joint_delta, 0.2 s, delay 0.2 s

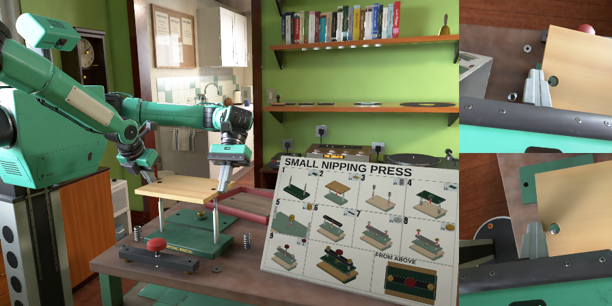R joints 122 20 -125 123 -66 22 -10, 421 60 181, -5 57 -82, 100 5 -3, 0. L joints 83 35 -80 88 -77 66 -39, 664 64 185, 6 -57 -82, -100 -4 -4, 0. Torso joints 683. Base. Camera 1148 -758 483, -48 85 -21, 88 48 -3

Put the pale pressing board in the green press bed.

R502500489492483489501500 L495501497506511509505501 B500500500
